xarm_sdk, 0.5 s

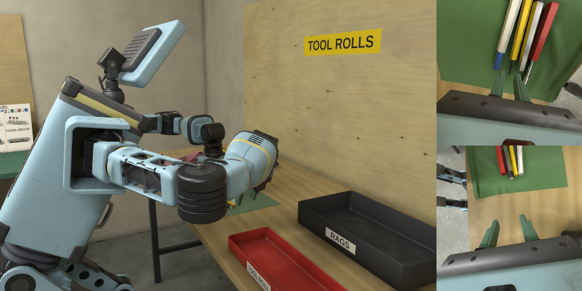R 461 -263 96, 1 47 -88, 99 14 8, 44. L 475 25 36, 0 0 -100, -99 -11 0, 20. Base. Camera 11 -1136 501, 37 90 -24, 92 -39 -2
right.set_servo_cartesian([460.5, -262.8, 95.9, 174.6, -27.6, 100.6])
right.set_gripper_position(337)
left.set_servo_cartesian([475.3, 25.3, 35.9, -179.9, 0.1, -83.8])
left.set_gripper_position(151)
base.move(0.0, 0.0, 0.0)

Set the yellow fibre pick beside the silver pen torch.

right.set_servo_cartesian([460.6, -262.8, 95.8, 174.6, -27.6, 100.6])
left.set_servo_cartesian([473.7, 25.5, 15.6, -179.9, 0.0, -83.5])
left.set_gripper_position(128)
base.move(-0.1, 0.2, 0.0)
